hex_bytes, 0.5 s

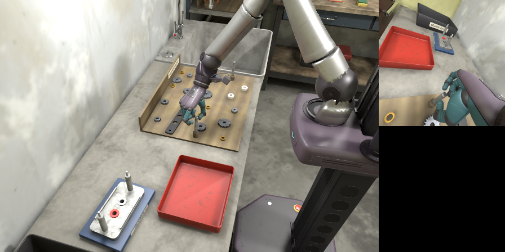R 34 752 831, 12 98 -13, -74 0 -67, 14, tips 17 26 107, 17 67 107, 6 43 74, -10 40 66, -21 39 60. Base. Camera 1697, 1 68 73, 100 -1 0

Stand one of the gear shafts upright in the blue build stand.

800800800800800800F088038448038117A2808800800800800800800800800800800800800
